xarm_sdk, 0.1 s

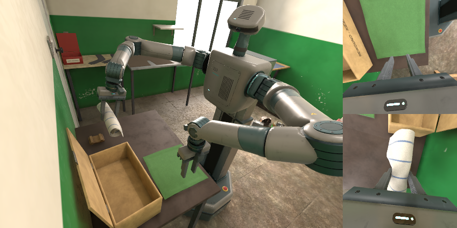R 688 -220 178, 21 -1 -98, 98 -5 21, 55. L 479 225 103, 0 0 -100, -100 6 0, 45. Base. Camera 850 526 739, -50 -64 -58, -83 55 10
right.set_servo_cartesian([687.9, -219.7, 177.9, 167.8, -0.2, 87.0])
right.set_gripper_position(366)
left.set_servo_cartesian([478.7, 225.1, 103.0, 179.9, 0.2, -93.4])
left.set_gripper_position(296)
base.move(0.0, 0.0, 0.0)

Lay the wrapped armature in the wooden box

right.set_servo_cartesian([696.8, -155.9, 184.6, 166.1, -0.5, 88.0])
right.set_gripper_position(298)
left.set_servo_cartesian([478.9, 225.9, 102.3, 180.0, 0.1, -93.4])
base.move(0.0, 0.1, 0.0)
